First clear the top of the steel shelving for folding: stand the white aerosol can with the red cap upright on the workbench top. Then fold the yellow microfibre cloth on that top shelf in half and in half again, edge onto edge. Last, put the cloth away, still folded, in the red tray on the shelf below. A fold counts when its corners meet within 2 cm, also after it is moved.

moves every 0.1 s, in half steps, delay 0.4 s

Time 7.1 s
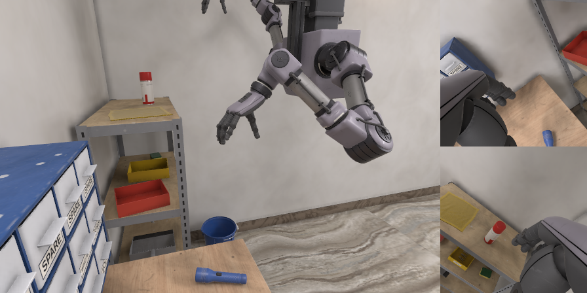C518 R495428625500600500403500474096t515488623i526605624m505606625r484606622l460602603e575434633 L513552426500600500597500526096t515512623i526395624m505394625r484394622l460398603e594550399

R487512452487468500500
R485514444485464502500
R486514435480460503500
R487512432475456501500
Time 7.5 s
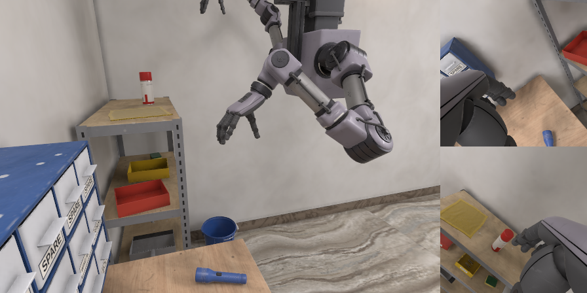C518 R493429619500600497407499463096t515488623i526605624m505606625r484606622l460602603e574435633 L513552426500600500597500526096t515512623i526395624m505394625r484394622l460398603e594550399

R487510430470454504500
R488508426465454504500
R492504429461456505500
R491498433453456505500
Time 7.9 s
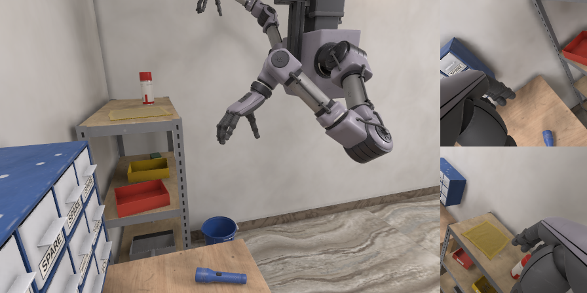C518 R490432606502599485421492439096t515488623i526605624m505606625r484606622l460602603e570436634 L513552426500600500597500526096t515512623i526395624m505394625r484394622l460398603e594550399

R488494440446460505500
R485490450444466507500
R479486458438472505500
R471484471435480502500
